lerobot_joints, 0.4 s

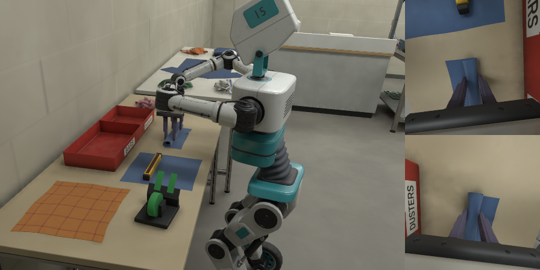R joints 104 26 -118 83 106 -71 -53, 525 -148 28, 0 0 -100, -97 -25 0, 31. L joints 93 6 -100 75 95 -82 -8, 490 -12 28, 0 0 -100, 97 25 0, 31. Torso joints 293. Base. Camera -272 1360 770, 36 -84 -42, -91 -41 5
{"right_j1.pos": 104.2, "right_j2.pos": 25.6, "right_j3.pos": -117.5, "right_j4.pos": 82.9, "right_j5.pos": 106.0, "right_j6.pos": -71.0, "right_j7.pos": -52.8, "right_grip.pos": 24, "left_j1.pos": 92.8, "left_j2.pos": 6.2, "left_j3.pos": -99.8, "left_j4.pos": 74.7, "left_j5.pos": 95.2, "left_j6.pos": -81.6, "left_j7.pos": -7.9, "left_grip.pos": 24, "t1.pos": 292.5, "forward.pos": 0.0, "left.pos": 0.0, "turn_left.pos": 0.0}

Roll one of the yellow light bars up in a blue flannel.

{"right_j1.pos": 106.0, "right_j2.pos": 28.9, "right_j3.pos": -118.6, "right_j4.pos": 90.4, "right_j5.pos": 100.0, "right_j6.pos": -65.3, "right_j7.pos": -47.2, "right_grip.pos": 22, "left_j1.pos": 94.6, "left_j2.pos": 7.0, "left_j3.pos": -101.8, "left_j4.pos": 81.3, "left_j5.pos": 89.8, "left_j6.pos": -79.2, "left_j7.pos": -1.3, "left_grip.pos": 22, "t1.pos": 292.4, "forward.pos": 0.0, "left.pos": -0.1, "turn_left.pos": 0.0}
